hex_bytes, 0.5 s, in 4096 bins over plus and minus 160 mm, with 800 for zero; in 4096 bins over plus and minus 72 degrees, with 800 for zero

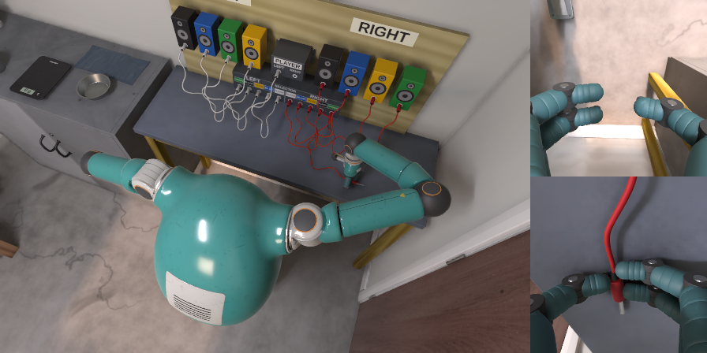R 336 1116 561, 16 98 -9, 49 0 87, 7, tips 0 -16 129, 12 6 130, -12 11 131. L -375 1440 611, -1 100 0, -93 0 36, 26, tips 0 22 130, 12 -21 131, -12 -21 131. Base. Camera 1978, 1 89 46, 100 -1 0

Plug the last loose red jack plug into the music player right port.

7F57EE786800800800FFF80086D7BD80079A7C98007A47CC800800800800800800CA4800800800800800800800800800800800800
